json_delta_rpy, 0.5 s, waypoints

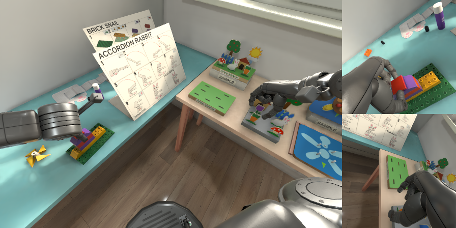R 300 -440 933, 0 1 -100, 100 0 0, 28, tips 15 17 124, 15 76 125, 6 44 74, -10 40 66, -21 39 60. L 485 152 820, 3 -3 -100, -81 -59 -1, 15, tips 16 -26 106, 17 -67 108, 6 -45 63, -10 -43 56, -22 -42 51. Base. Camera 139 -33 1272, 56 -28 -78, -38 -92 6

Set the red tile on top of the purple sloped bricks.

{"right": {"position": {"x": 0.5, "y": 0.2, "z": -0.2}, "thumb": {"thumb_x": 0.1, "thumb_y": 0.1, "thumb_z": 0.0}, "index": {"index_x": -0.4, "index_y": 0.5, "index_z": 0.0}, "middle": {"middle_x": 0.0, "middle_y": 0.0, "middle_z": 0.1}, "ring": {"ring_x": 0.0, "ring_y": 0.1, "ring_z": -0.4}, "little": {"little_x": 0.2, "little_y": -0.1, "little_z": 0.1}}, "left": {"position": {"x": 0.0, "y": -0.1, "z": 6.0}, "rotation": {"roll": 0.1, "pitch": 0.0, "yaw": 1.0}, "grip": 0.00, "thumb": {"thumb_x": 0.5, "thumb_y": -7.8, "thumb_z": -2.6}, "index": {"index_x": 1.3, "index_y": 9.7, "index_z": -3.5}, "middle": {"middle_x": 0.0, "middle_y": 0.0, "middle_z": -0.1}, "ring": {"ring_x": -0.2, "ring_y": -0.3, "ring_z": -0.2}, "little": {"little_x": 0.6, "little_y": 0.7, "little_z": 0.1}}, "base": {"forward": 0.0, "left": 0.3, "turn_left": 0.0}}
